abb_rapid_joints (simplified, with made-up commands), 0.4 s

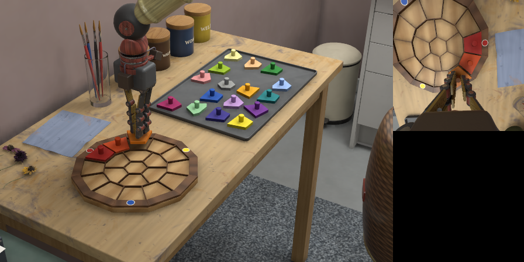R joints 1 42 22 64 0 51 -71, 761 -12 916, 1 0 -100, 94 -34 1, 12. Torso joints 263. Base. Camera 339 1233 1721, 18 -83 -53, -98 -21 0
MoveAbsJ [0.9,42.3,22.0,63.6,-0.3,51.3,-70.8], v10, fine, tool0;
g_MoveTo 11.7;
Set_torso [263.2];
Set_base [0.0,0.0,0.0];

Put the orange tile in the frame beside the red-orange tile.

MoveAbsJ [0.9,43.5,22.5,63.2,-0.3,49.9,-70.7], v50, fine, tool0;
g_MoveTo 0.2;
